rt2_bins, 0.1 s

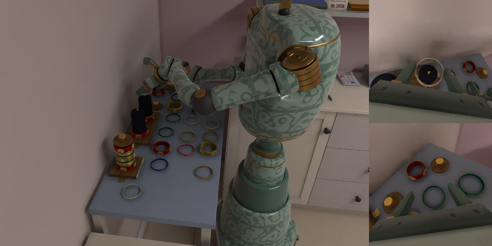R 392 -358 55, 45 -58 -68, -79 -62 1, 85. L 548 -157 179, 58 -43 -69, -60 -80 0, 70. Base. Camera 452 1112 896, -5 -81 -58, -100 7 0

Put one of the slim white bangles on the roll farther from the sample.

0 128 128 128 128 128 128 58 128 128 128 128 128 128 116 128 128 128
